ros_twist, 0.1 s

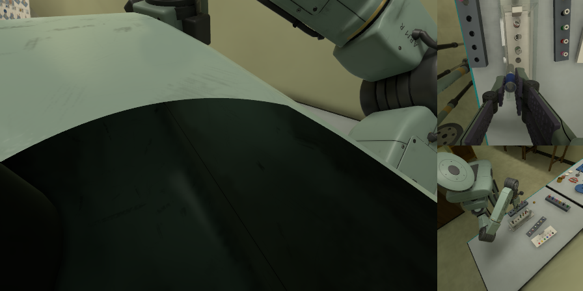R 292 352 262, -1 0 -100, 90 44 -1, 14. Base. Head 60 49. Camera 195 67 477, 33 57 -76, 87 -50 0

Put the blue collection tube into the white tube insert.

twist: {linear: {x: 0.062, y: 0.013, z: -0.105}, angular: {x: 0.00, y: 0.00, z: 0.00}}
gripper: {position: 0.012}
cmd_vel: {linear: {x: 0.000, y: 0.000}, angular: {z: 0.00}}
head: {pan: 0.00, tilt: 0.00}
